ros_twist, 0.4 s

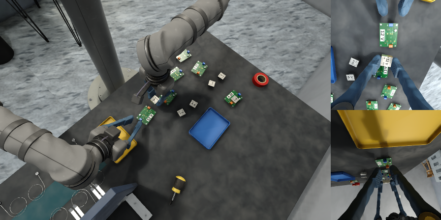R 560 -22 61, -36 66 -66, -88 -48 0, 20. L 513 87 74, 0 0 -100, -94 -35 0, 24. Camera 754 -39 662, -29 21 -93, 46 88 6

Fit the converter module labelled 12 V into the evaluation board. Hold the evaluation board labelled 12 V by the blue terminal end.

right_twist: {linear: {x: 0.005, y: -0.011, z: -0.003}, angular: {x: 0.16, y: 0.08, z: -0.01}}
right_gripper: {position: 0.020}
left_twist: {linear: {x: 0.000, y: -0.054, z: 0.000}, angular: {x: -0.01, y: -0.01, z: 0.19}}
left_gripper: {position: 0.014}
